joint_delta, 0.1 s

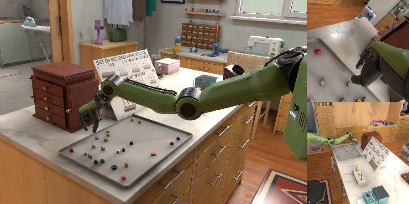R joints 56 15 44 -65 6, 735 -351 51, -3 -8 -100, 95 -30 0, 11, tips 15 28 124, 16 65 125, 6 44 74, -10 40 66. Torso joints 710. Base. Camera 440 608 551, 5 -93 -36, -100 -7 4

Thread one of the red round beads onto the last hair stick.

R500500499500500501t500499500i500500500m499500500r500500500 B500500550
